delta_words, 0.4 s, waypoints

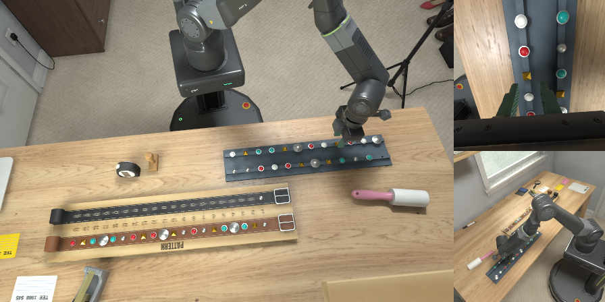R 334 859 448, 0 100 0, 9 0 -100, 32. Base. Camera 928, -5 90 43, 100 5 0

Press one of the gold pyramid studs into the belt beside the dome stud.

R right 6 down 14 away 4 tipaway 0 B500500500
